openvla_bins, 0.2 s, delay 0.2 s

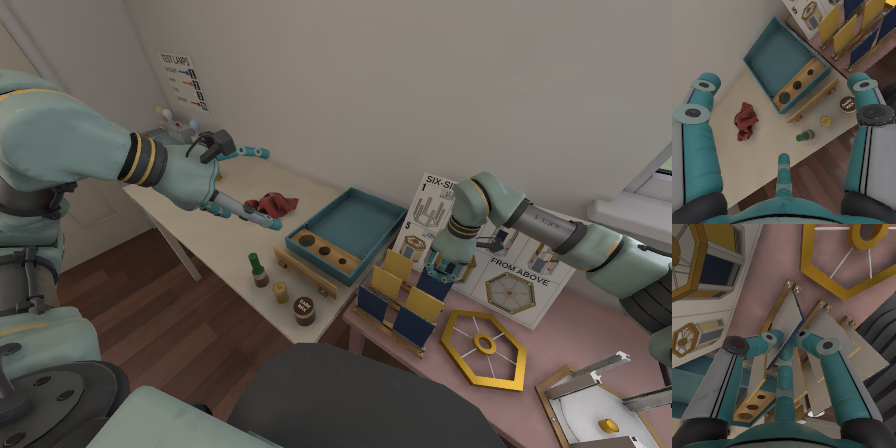R 267 129 581, -3 77 63, -61 49 -62, 0, tips 0 -9 146, 5 5 144, -4 5 145. L -153 -50 410, 50 16 85, 62 62 -48, 142, tips 0 82 147, 71 -41 147, -71 -41 147. Base. Camera 608, 0 -75 -66

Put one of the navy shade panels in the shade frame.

129 99 101 130 131 128 78 128 128 128 128 128 128 128 128 128 128 128 128 128 128 128 255 128 128 128 128 128 128 128 128 128 128 128 128
